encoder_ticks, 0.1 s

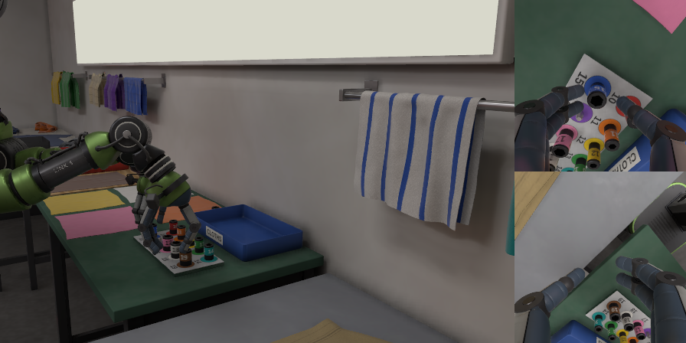R joints 22 -14 129 -12 -77 -164, 388 -372 133, 0 0 -100, -77 64 0, 38, tips 0 -28 145, 12 27 146, -12 27 146. L joints -34 6 95 -35 -82 -119, 492 15 59, 0 0 -100, 89 46 0, 40, tips 0 29 146, 12 -28 146, -12 -28 146. Torso joints 717. Base. Camera 41 -1241 487, 53 82 -21, 84 -54 0
2303,1890,3516,1914,1175,186,38,0,-28,145,12,27,146,-12,27,146,1657,2120,3133,1649,1116,693,40,0,29,146,12,-28,146,-12,-28,146,717,0,0,2048

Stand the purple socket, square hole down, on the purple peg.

2302,1891,3515,1914,1175,186,38,0,-28,145,12,28,146,-12,27,146,1682,2145,3160,1665,1093,637,40,0,29,146,12,-28,146,-12,-28,146,717,0,0,2048
